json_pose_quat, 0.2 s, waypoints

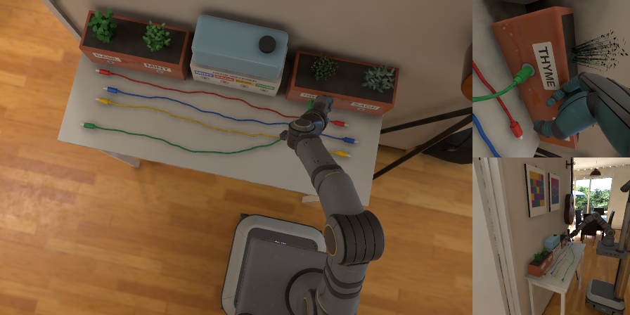R 564 48 84, 6 -55 -83, 100 5 4, 16, tips 13 20 104, 13 59 105, 6 37 62. Base. Camera 235 266 1138, 14 1 -99, 21 -98 2
{"arm": {"position": [0.564, 0.048, 0.084], "rotation": [0.222, 0.665, 0.689, -0.182], "gripper": 0.016, "thumb": [0.013, 0.020, 0.104], "index": [0.013, 0.059, 0.105], "middle": [0.006, 0.037, 0.062]}, "base": [0.000, 0.000, 0.000]}

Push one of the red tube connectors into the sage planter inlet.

{"arm": {"position": [0.564, 0.040, 0.072], "rotation": [0.204, 0.678, 0.677, -0.200], "gripper": 0.015, "index": [0.013, 0.058, 0.105], "middle": [0.006, 0.036, 0.062]}}
